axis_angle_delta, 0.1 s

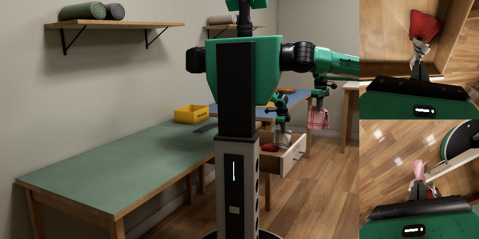R 524 -332 967, 0 1 -100, -85 53 0, 2. L 553 -131 812, 25 -5 -97, 95 -20 26, 2. Base. Camera -1440 -328 1387, 88 40 -24, 40 -91 -6

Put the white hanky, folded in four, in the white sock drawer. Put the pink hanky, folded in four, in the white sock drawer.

right position: 0.9 1.6 -0.2; rotation: 0.05 0.03 1.00 1.5; gripper: 0.6
left position: -3.4 0.7 -2.3; rotation: -0.25 -0.97 0.01 3.9; gripper: 0.5
base: 0.0 0.0 0.0
